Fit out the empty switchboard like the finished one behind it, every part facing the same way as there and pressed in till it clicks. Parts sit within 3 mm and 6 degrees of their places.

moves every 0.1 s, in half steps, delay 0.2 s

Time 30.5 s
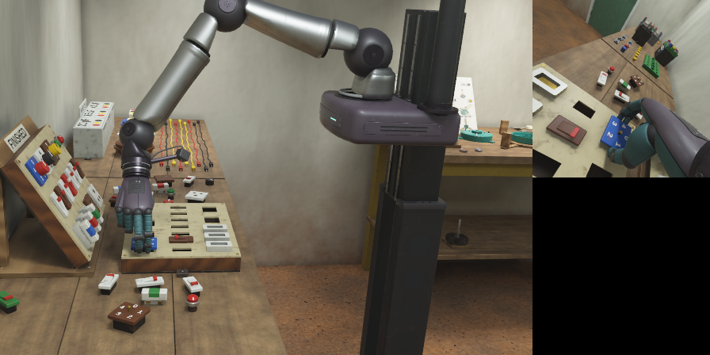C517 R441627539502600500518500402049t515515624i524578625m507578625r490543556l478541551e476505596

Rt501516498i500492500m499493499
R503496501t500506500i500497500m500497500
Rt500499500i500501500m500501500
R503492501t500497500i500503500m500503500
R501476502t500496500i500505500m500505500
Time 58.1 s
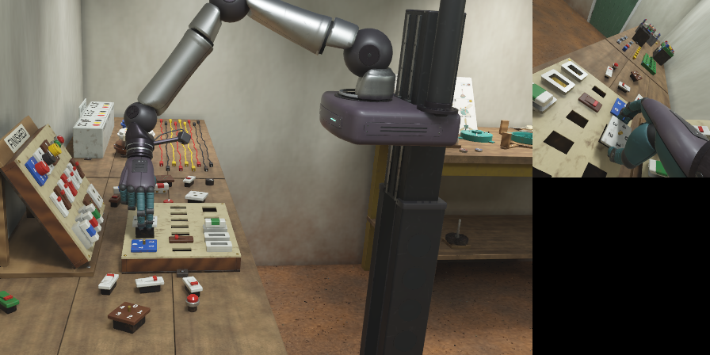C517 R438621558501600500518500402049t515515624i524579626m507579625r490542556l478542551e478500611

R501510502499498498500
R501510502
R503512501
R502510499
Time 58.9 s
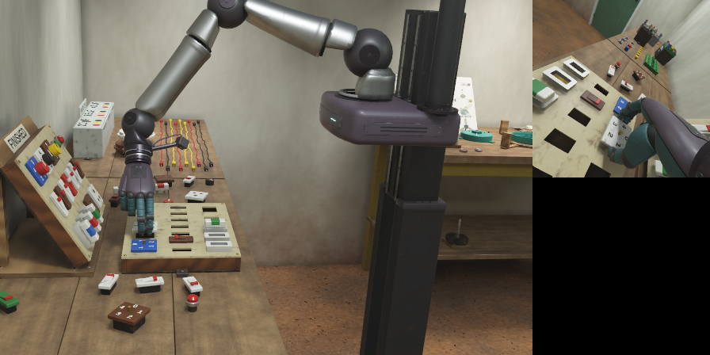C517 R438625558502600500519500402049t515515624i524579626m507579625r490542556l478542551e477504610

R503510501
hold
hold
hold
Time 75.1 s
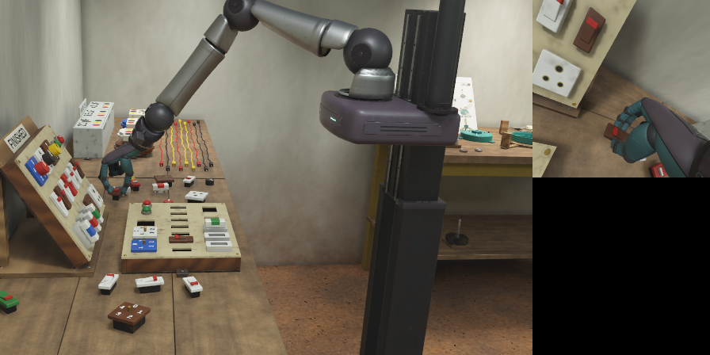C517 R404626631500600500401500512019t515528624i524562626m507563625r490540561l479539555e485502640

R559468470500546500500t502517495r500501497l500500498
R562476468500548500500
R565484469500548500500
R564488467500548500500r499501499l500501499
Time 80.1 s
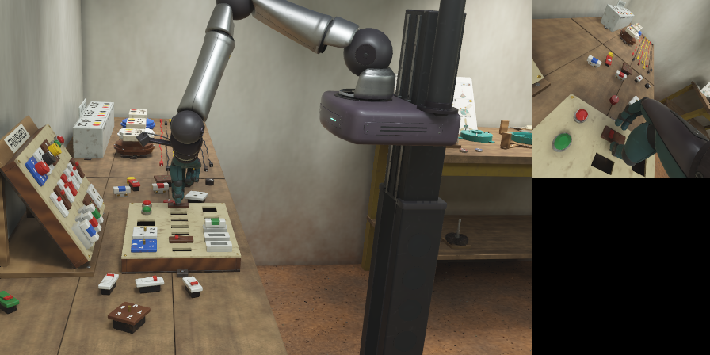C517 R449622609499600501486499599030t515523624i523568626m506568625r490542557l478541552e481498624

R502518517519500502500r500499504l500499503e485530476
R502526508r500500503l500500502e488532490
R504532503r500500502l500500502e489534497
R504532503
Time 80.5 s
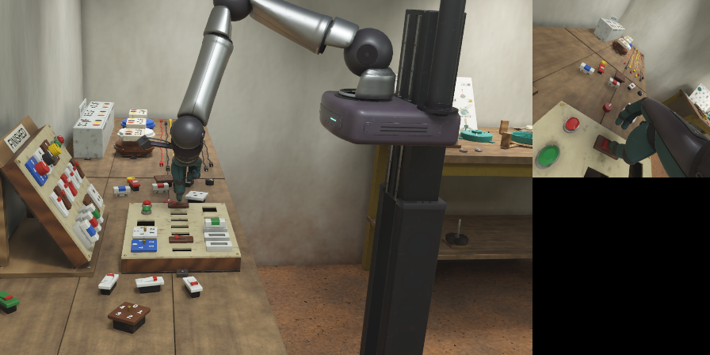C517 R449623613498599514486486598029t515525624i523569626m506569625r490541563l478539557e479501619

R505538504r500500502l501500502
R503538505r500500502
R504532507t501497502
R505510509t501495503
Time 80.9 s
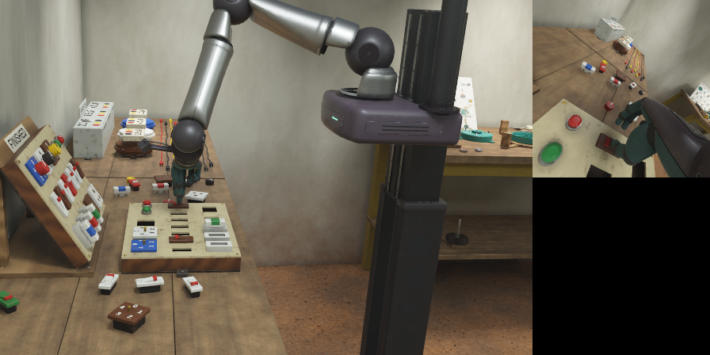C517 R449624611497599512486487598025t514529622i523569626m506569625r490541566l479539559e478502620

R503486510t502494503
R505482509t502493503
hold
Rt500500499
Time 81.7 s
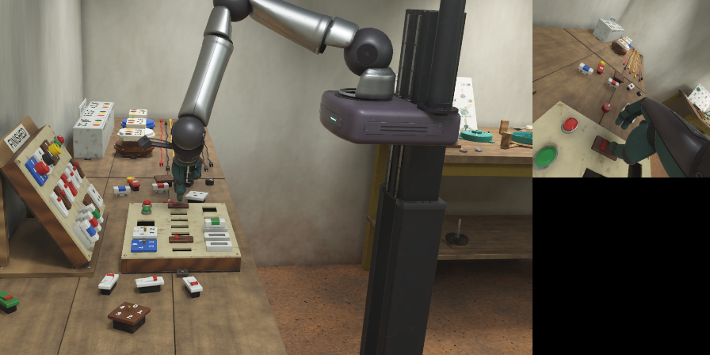C517 R450622613498599514486486598029t515525625i523569626m506569625r490541566l479539559e479500620

R475492549493500499500
R461492578488498499500
R456498594486496498500
R454512595483496497500
R459522586486496498500
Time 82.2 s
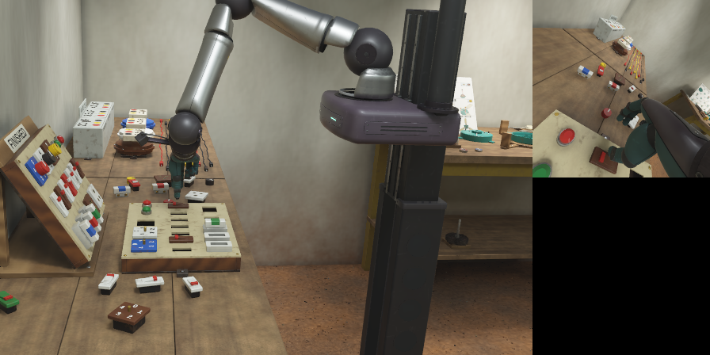C517 R446621620499600510485490598049t515515625i523579626m506579625r490541566l479539559e482498627

R471532562487496497500
R483534538491496500500
R493526517
hold
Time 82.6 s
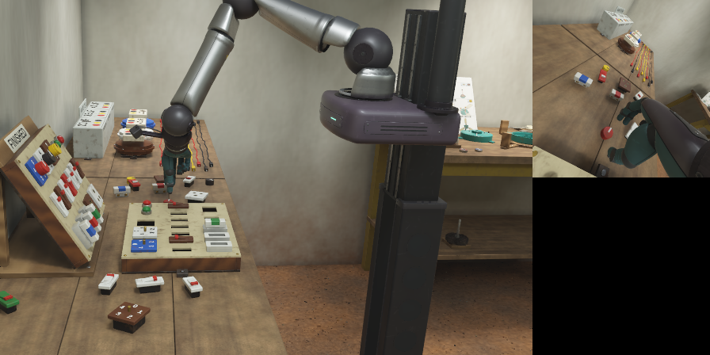C517 R439625633500600502483498599050t515514625i523580626m506580625r490541566l479539559e484500636

hold
R503500501
hold
hold
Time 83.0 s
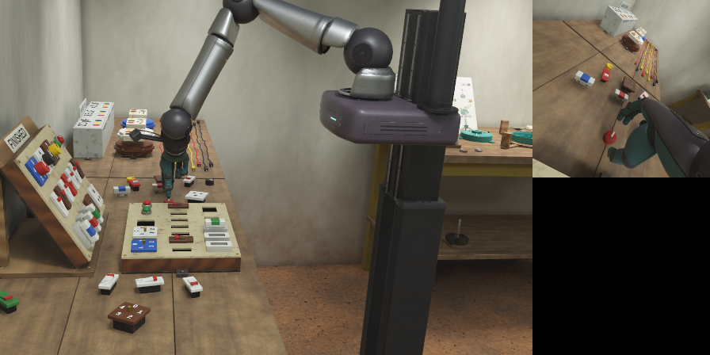C517 R438627634500600500482500598050t515514625i523580626m506580625r490541566l479539559e484501637

hold
hold
R504498498
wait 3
R502514499499498498500t500506500i500495500m500495500
R503530501499496498500
R503542501t500506500i500494500m500495500
R503542501t500505500i500494500m500495500
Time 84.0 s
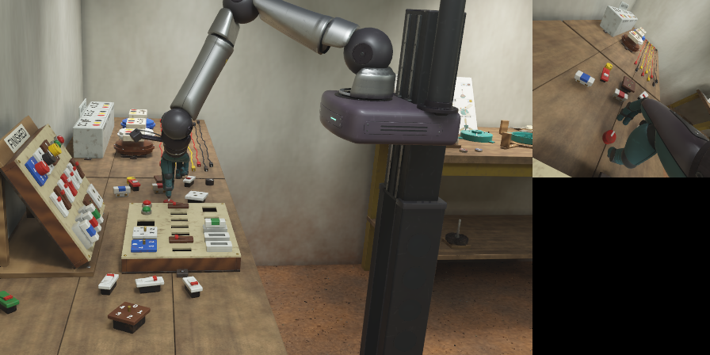C517 R439628634500600500482500598045t515517625i523577626m506577625r490541566l479539559e483503636

R502534499t500504500i500494500m500495500
R502524499t500504500i500494500m500495500
Rt500505500i500494500m500495500
Rt500505500i500494500m500495500
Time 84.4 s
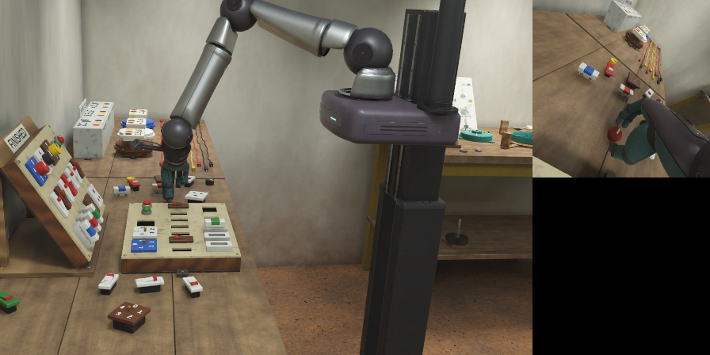C517 R439635634501600500480500598031t515524625i523569626m506570625r490541566l479539559e482508636

Rt500505500i500494500m500495500
Rt500501500i500498500m500495500
Ri500499499m500494499
Rt500505499i500496499m500499499
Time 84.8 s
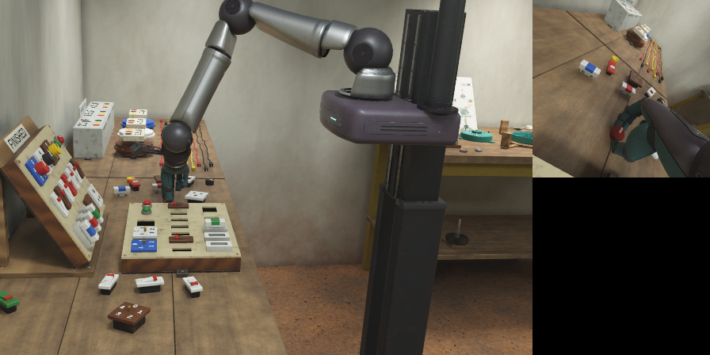C517 R439636634501600500480500598022t515527625i524564626m506564626r490541566l479539559e482508636

Rt501511498i500494499m500498499r500500498l500500499
Rt501513497i499493499m500498499r500500497l500500497
Rm500496498l501500497
R502492499i499493498m500495498r500500497e504498507
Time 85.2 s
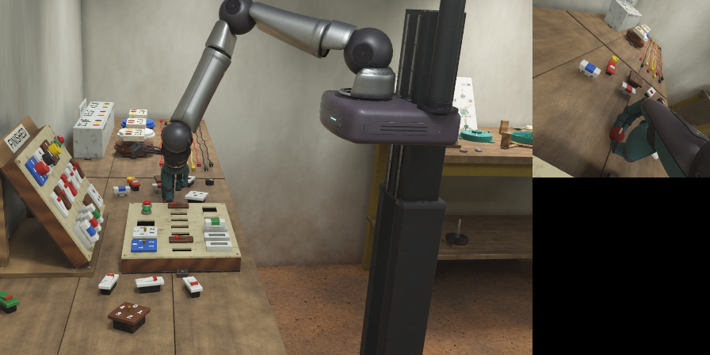C517 R439636634500600500480500598020t515528625i524563626m506563625r490541564l479539558e482508636

R503466496500494500500r500500497l501501497
R503436492500484500500
R502418477500472500500t502512497r500500497l500500498
R502418461500462500500i498493498l500500498
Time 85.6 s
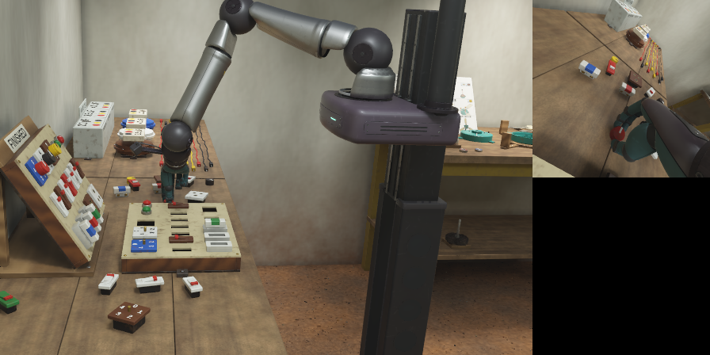C517 R439634634501600500479500598020t515528625i524562626m506563625r490541561l480540555e483505637

R503432440500454500500r499501497
R505446426500452500500t502513497l500501498
R505462414500450500500i499492498r500501498
R506476407500450500500r500501498l500501499e499476471
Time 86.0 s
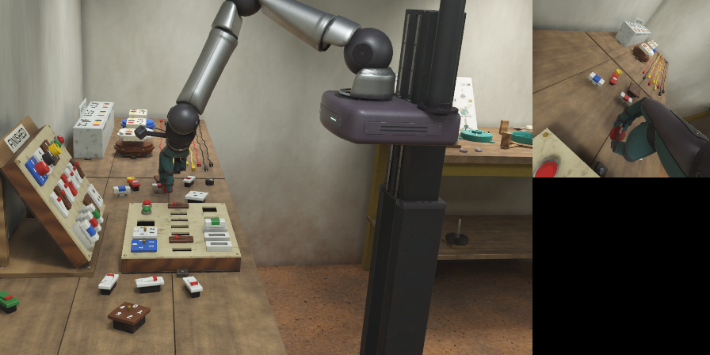C517 R439620626501600500456500590020t515528625i524563626m506563625r490541558l479540552e486493634

R504486403500450500500i499492497e494488471
R506494402500450500500t502514496m500495498r500501499l500501499
R504496403500452500500
R504498403500452500500i498492498
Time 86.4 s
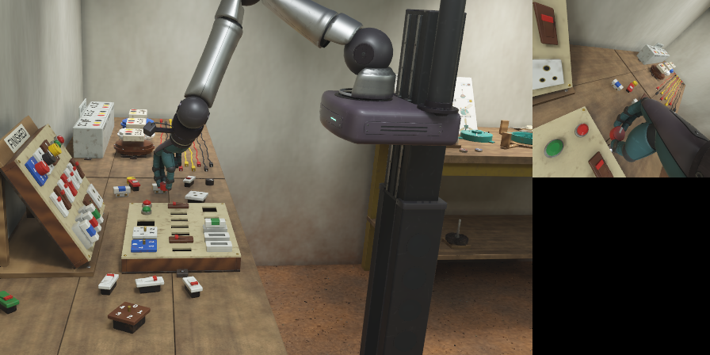C517 R439617612501600500435500576019t515528625i524562626m506563625r490542556l478541551e485490629

R504498403498452501500
R504500403498450501500t503514496i498491497m499494498
R507500404498450501500e492504471
R505498405500450500500t503515496e492506471
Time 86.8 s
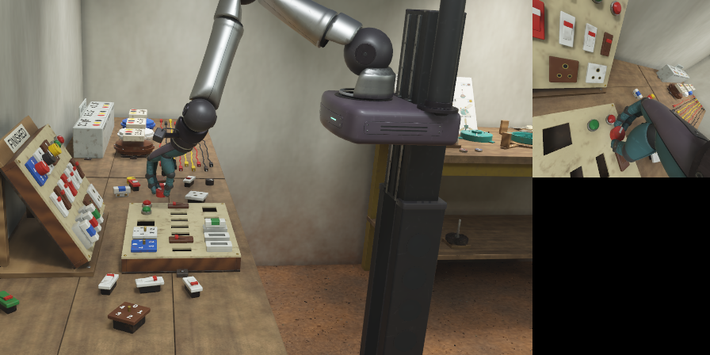C517 R440617597501600501417500556019t515528625i524563626m507563625r490542556l478542550e484490623

R506498402500452500500e491508469
R504498403500452500500e491506469
R504500403500452500500
R505500405500450500500
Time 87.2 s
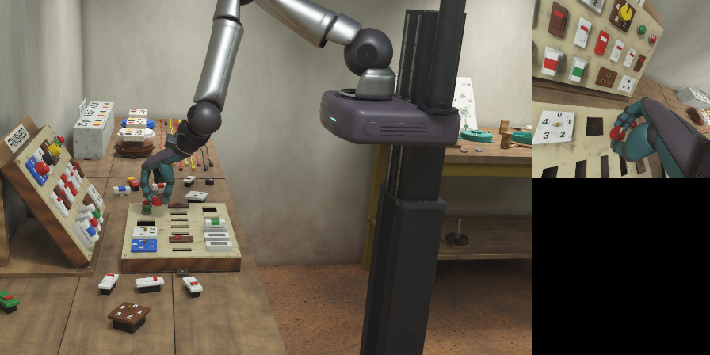C517 R440617581501600501405500530019t516528625i524563626m506562625r490542556l478542550e482490618

R505498405498450501500
R505498405498450501500
R505500405497452499500e493510465
R504502403500452500500e492512463
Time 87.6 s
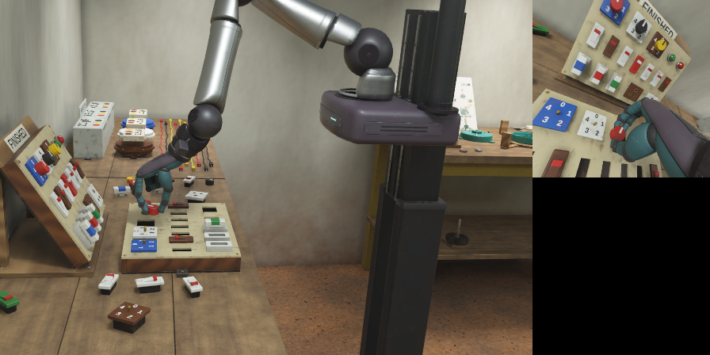C517 R441617565500600501400500503019t516528625i524563626m506562625r490542556l478542550e481491612

R505504405500452500500e492516463
R504506408500452500500t501515496m500496499r499501500
R504510424498458501500
R504514442498466501500
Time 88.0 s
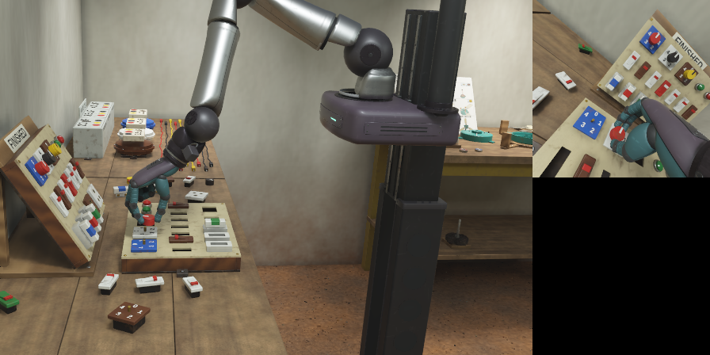C517 R441618547501600501404501472019t515528625i524563626m506562625r490543556l478542550e480493605

R503512467
R502506486500490500500
hold
hold
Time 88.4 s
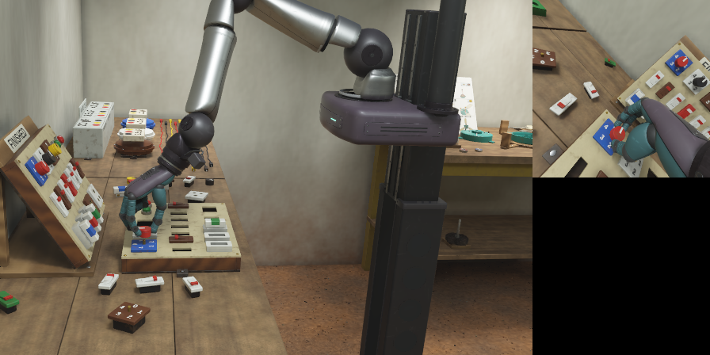C517 R441620540500600501409501458019t515528625i524563626m506563625r490543556l478542550e479496602

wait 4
R502498504
hold
hold
R501500502497506499500t503515496m500494498
R502504504495520496500
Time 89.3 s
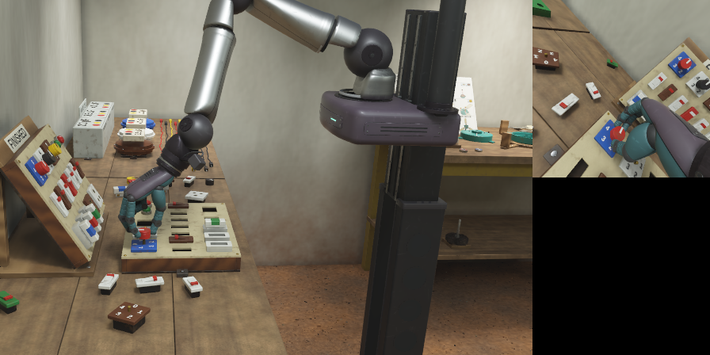C517 R441620540500600501409501458019t515528625i524563626m506563625r490543556l478542550e479496602

R500506504497524495500
R502510504
R501510502499510498500
R502512504
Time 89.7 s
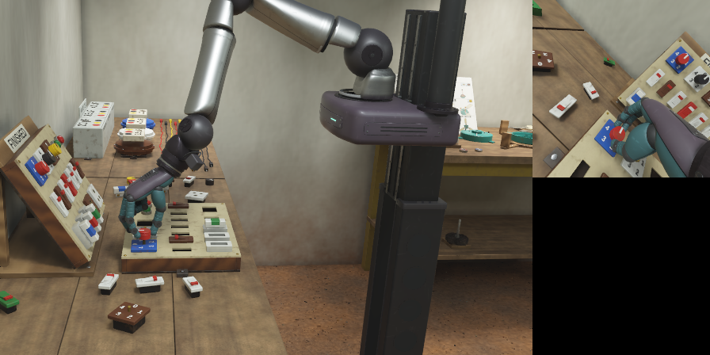C517 R441621540502600499406502466019t515528625i524563626m506562625r490543556l478542550e479496601

R501510502
R501510502
R501510502
R501512502
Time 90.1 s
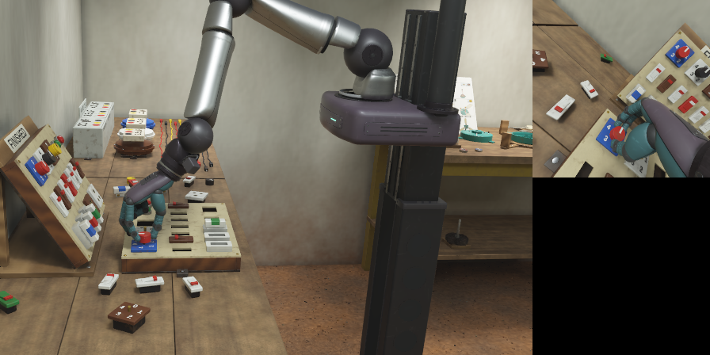C517 R441623540503600499405503469019t515528625i524563626m506562625r490543556l478542550e478498600

hold
R504506503
hold
hold
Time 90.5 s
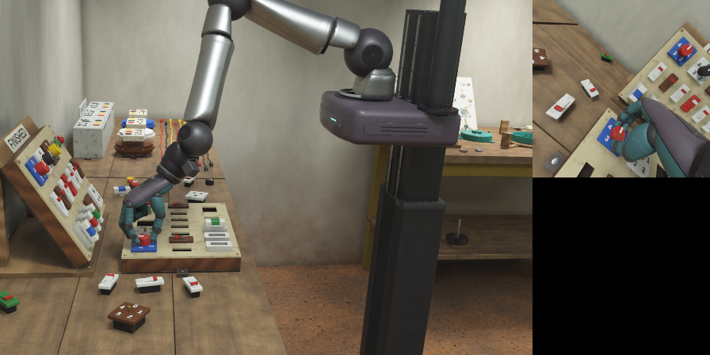C517 R441624540503600499405502469019t515528625i524562625m506562625r490543556l478542550e478499600

hold
Rt501508498i499496499m500498499
R504502503t500499500i500499500m500499500
Rt500498500i500502500m500502500
Rt500496500i500504500m500504500
Rt500494500i500509500m500509500r500499502l500499501
Rt500496500m500508500r500498505l501498505
R501498502i500506500m500505500r500499504l500499504
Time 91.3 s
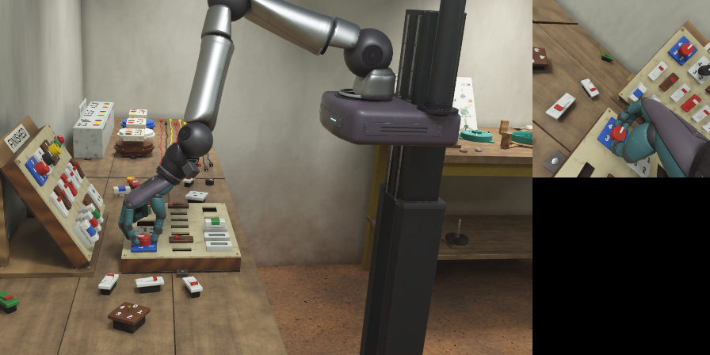C517 R441625540503600499405502469026t515525625i524565625m506565625r490543556l478542550e478500600

Ri500504500r501497504l501498504
Ri500501500r501498504l500499504
Rt500501500i500499500l501500504
Ri500498500r500500502
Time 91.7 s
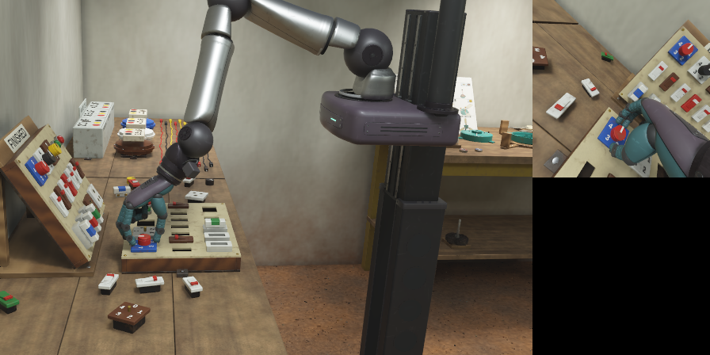C517 R441625540503600499405502469036t515521625i524573626m506571625r490540563l479539556e478500600

Rr499500502
R501478502l500500501e504486507
R501444502r500501501
R496432502498500505500
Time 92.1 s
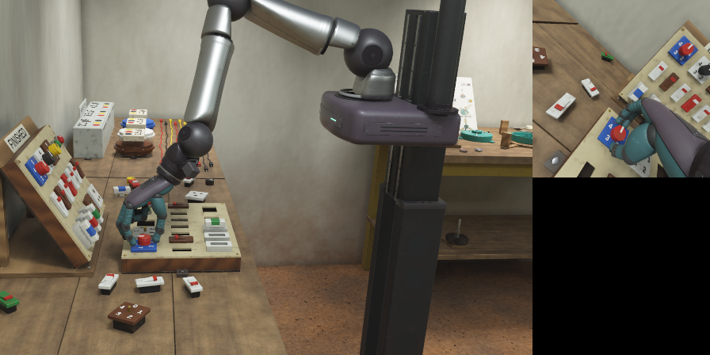C517 R441624540503600499405503469034t515522625i524571626m506572625r490539565l479539559e478499600

R487448497497500513500
R479478498495500521500
R470498495495500525500
R475506495494500523500
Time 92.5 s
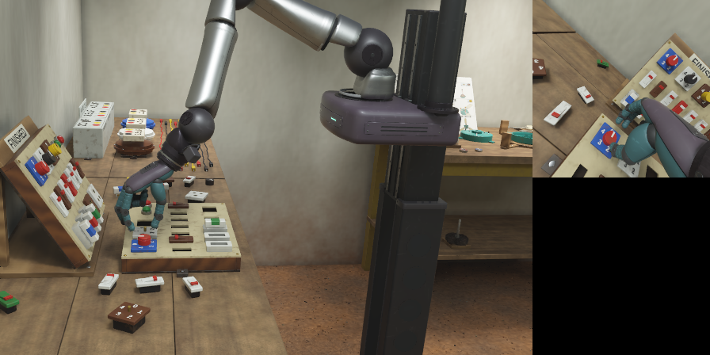C517 R439616539496600498405495469034t515522625i524571626m506572625r490540566l479539560e479494602

R483512497
R496516500497500508500
R500518500
R503522501
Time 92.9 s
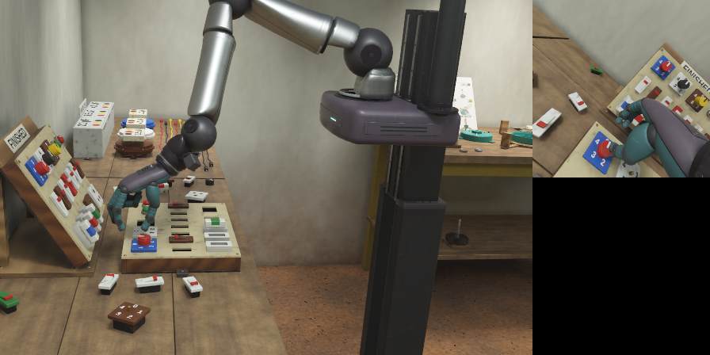C517 R435618539487599496406487469034t515522625i524571626m506572625r490540566l479539560e477500605

R501528502
R501532502
R501538502
R501540502
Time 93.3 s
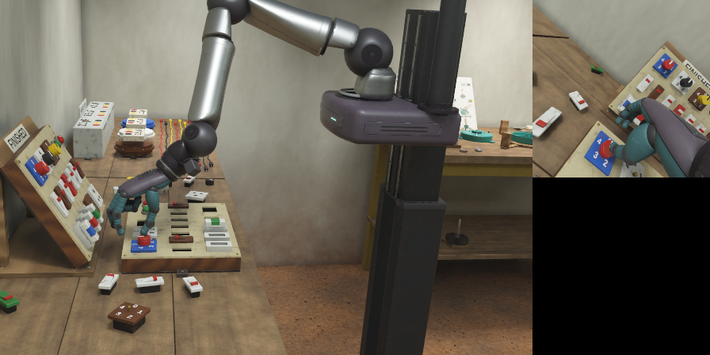C517 R435620539487599495406486469033t515523624i524571626m506572625r490540566l479539560e477502604

Rt501499501
R499524503t502498501e494526505
R497498504e500502509
R499486503e503492510
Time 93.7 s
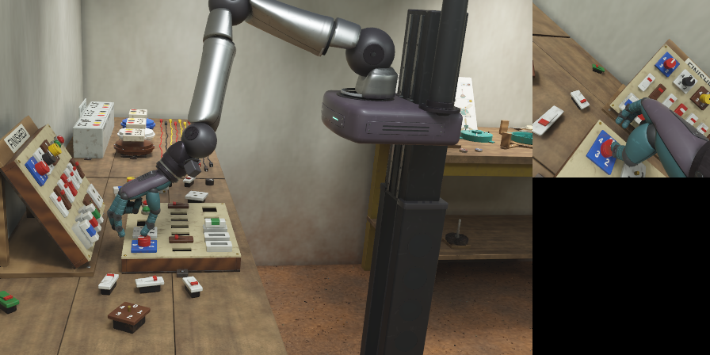C517 R436620538488599495406488469032t514524623i524571626m506572625r490540566l479539560e477502604

R499484503500500504500t502497502e503492505
Rt501498501e502494504
Rt500501500
hold
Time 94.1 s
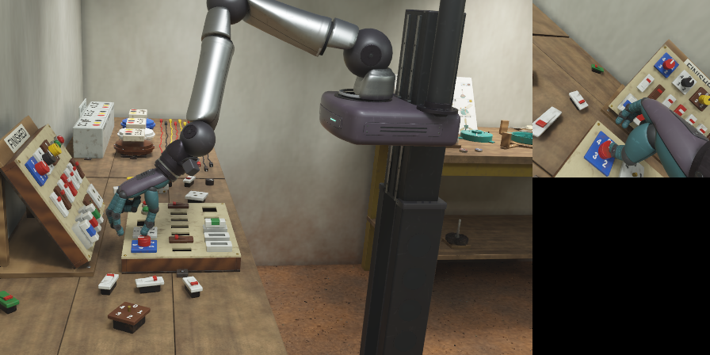C517 R435619539487599496406487469036t516521625i524571626m506572625r490540566l479539560e477501605

R503496501
R505498497t499496500i500505500m500504500
R528498481501498497500
R556502460502494495500i500503500
R583506437503490492500e500502453
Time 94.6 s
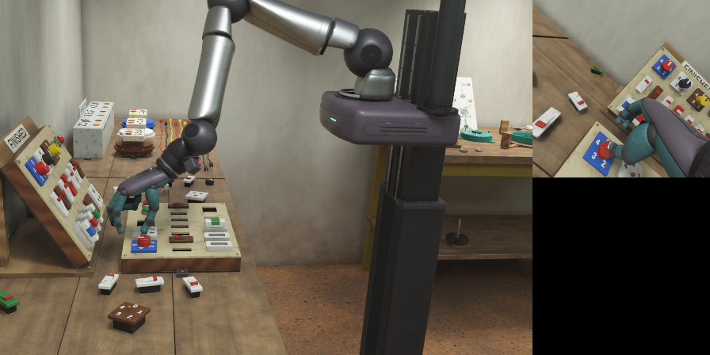C517 R435618538487599496406486469039t515520625i524574626m506574625r490540566l479539560e477501604

R599512425504488491500e500510439
R608518418503488489500
R612522416505488488500
R610526417505488488500
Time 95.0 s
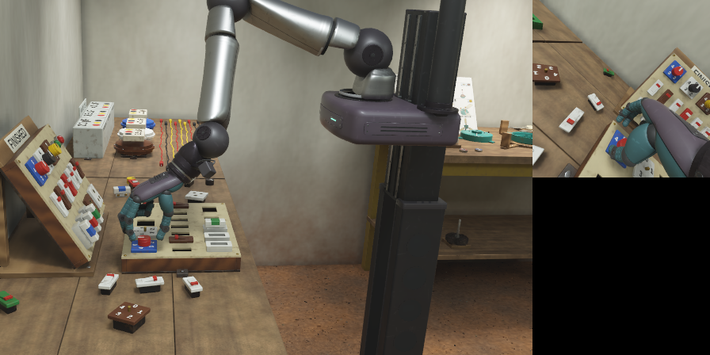C517 R448620528492600497407491464042t515518625i524576626m506575625r490540566l479539560e477501595

R602526423506488490500
R581528438504490491500e507532438
R559526456502492495500e503532458
R534520478
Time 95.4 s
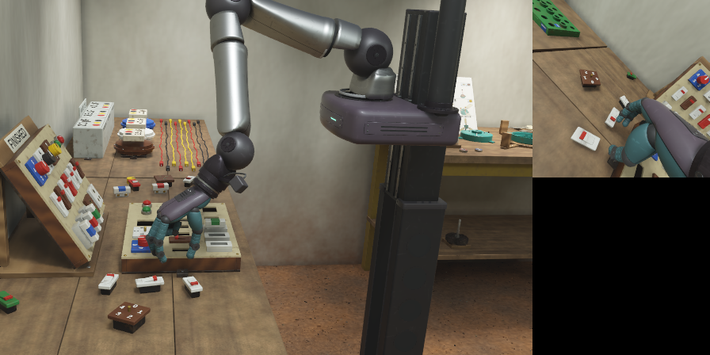C517 R466624515498600499409498458042t515518625i524576626m506576625r490540566l479539560e479505582

R516510492499496498500
R506502499
hold
R501498502
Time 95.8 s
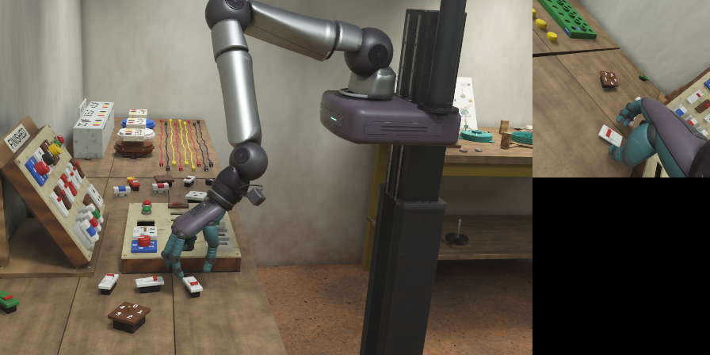C517 R471627510500600500411500455042t515518625i524576626m506576625r490540566l479539560e479508580

hold
R501508502t500507500i500495500m500495500
R501524502
R501534502500502500500t500507500i500494500m500495500
R501534502t500506500i500494500m500495500
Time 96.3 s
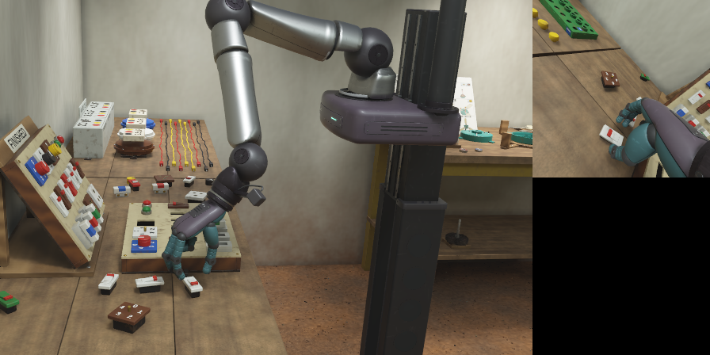C517 R471629510500600500411500455034t515523625i524572626m506572625r490540566l479539560e479509579

R501524502t500505500i500494500m500495500
R502514504t500505500i500494500m500495500
Rt500505500i500494500m500495500
Rt500502499i500498499m501500500
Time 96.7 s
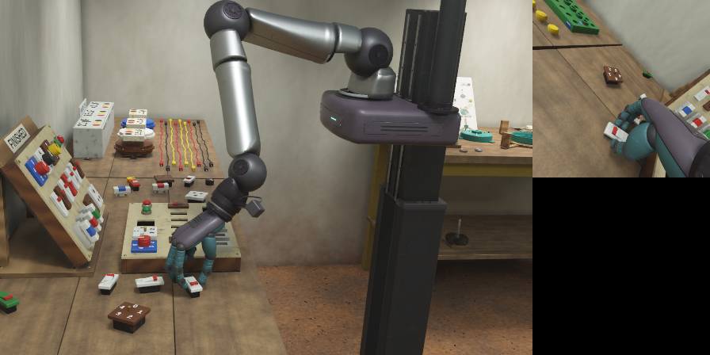C517 R471633510500600500410500456021t515529625i524565626m506566625r490540566l479539560e478513578

Rt501508497i499496498m500498498r500500499l500500499
Rt501515495i499493497m500495497r500500497l500500497
R501498502t502519494i499491497m499492497
R501496502t502517495r500500497l501501497
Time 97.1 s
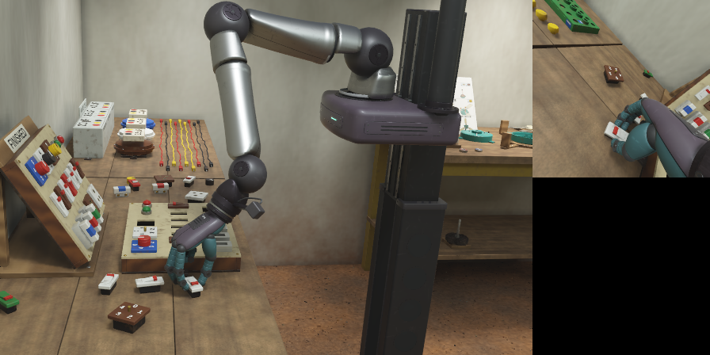C517 R471634511500600500410500456019t515530624i524564625m506565624r490540564l479539558e478513578

R501480502500504500500r500500497
R501456502500510500500l501501498
R500436504500522500500r500500497l500500498
R500432509500532500500e511452499
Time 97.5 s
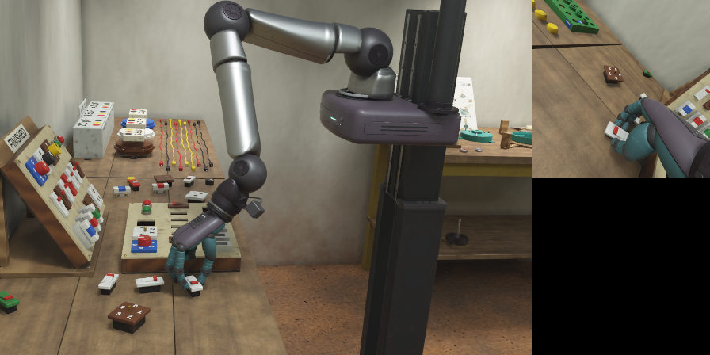C517 R471631511500600500410500457019t515530624i524564625m506565625r490540561l479540555e479511578

R499436516500542500500r500501497l500500498e509462500
R497444524500546500500e506472504
R493454535500550500500
R490470546500550500500m500493498r499501499l500501498
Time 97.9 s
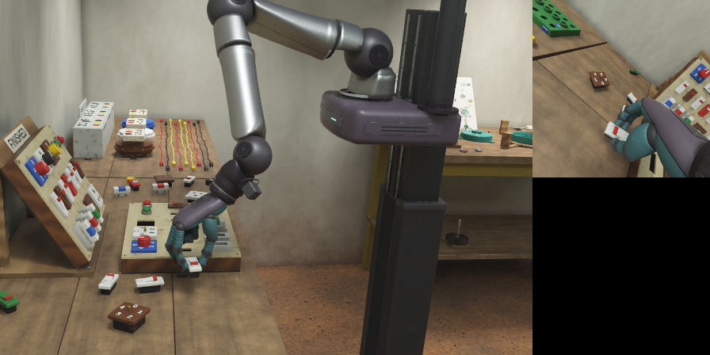C517 R471621512500600500403500477019t515530624i524564625m506565625r491541558l479540553e480504578

R487484554502550499500
R485492559502550499500
R485496559502550499500r500501499
R486498561501550502500
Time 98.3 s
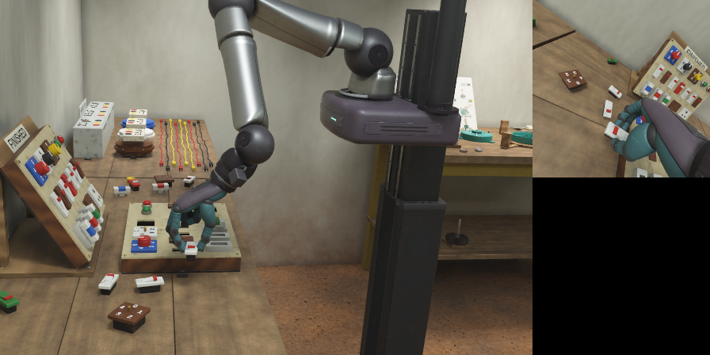C517 R468617521501600500400501508019t515530624i524564625m506565625r490542557l478541551e480502580

R486500561501548502500
R486500561500548500500e491512522
R486498561500550500500
R486498561500550500500
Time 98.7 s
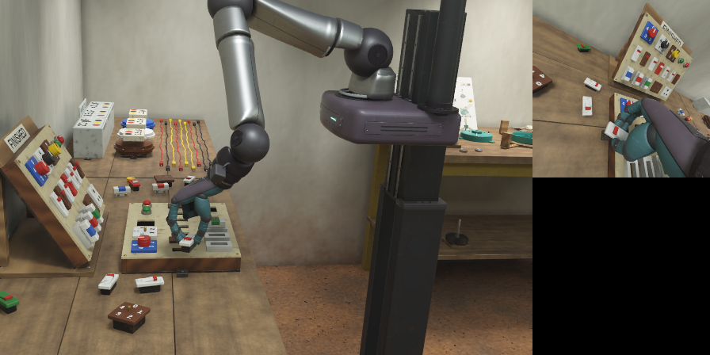C517 R466617529500600500405500532019t515530624i524564625m506565625r490542556l478541551e479502583

R485498559500550500500
R485498559500548500500
R485498559500550500500
R486498561500550500500
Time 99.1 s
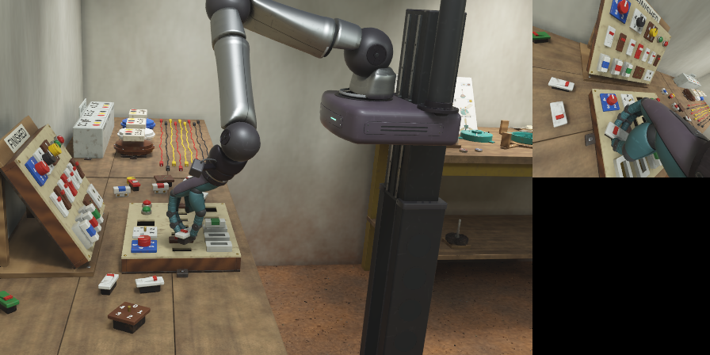C517 R464617539500600500418500557019t515530624i524564625m506565625r490542556l478541551e478503587

R486498561500550500500
R486500561500548500500
R486500561500550500500
R488500560502550499500e493514535
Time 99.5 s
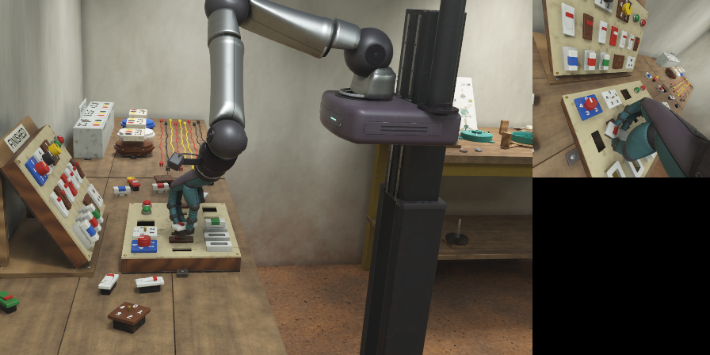C517 R461617549500600499437501578019t515530624i524564625m506565625r490542556l478541551e477504592

R487500558502550499500
R487506558500548500500
R488514551500548500500
R491526540500544500500
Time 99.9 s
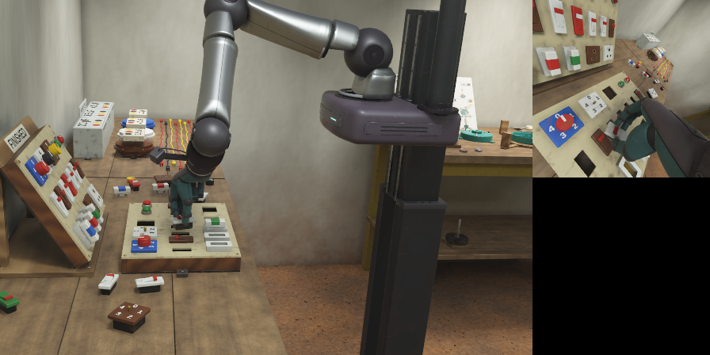C517 R459618558500600500461500592019t515530624i524564625m506565625r490542556l478541551e476506598

R495528525500536500500
hold
hold
R502502504
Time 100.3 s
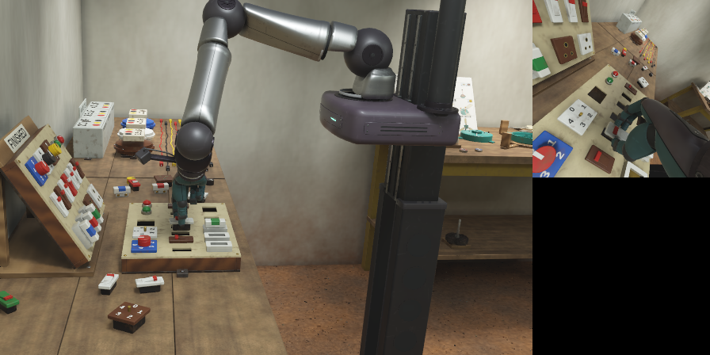C517 R458622563500600500482500598019t515530624i524564625m506565625r490542556l478541551e475510600

hold
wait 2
R500502500502500499500
R500504500503500501500
R500508500
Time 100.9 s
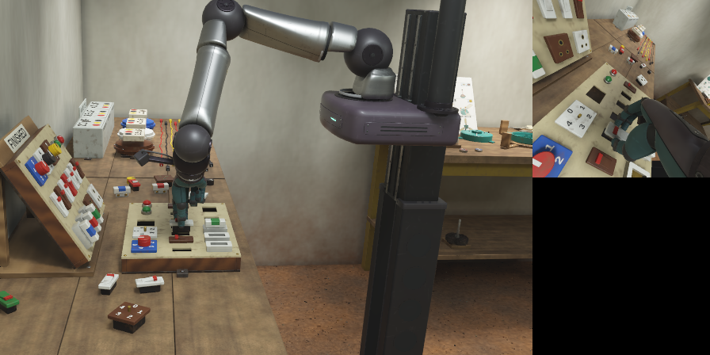C517 R458622563500600500483500599019t515530624i524564625m506565625r490542556l478541551e475511600

R500510500
R501510502
R501510502
R501510502
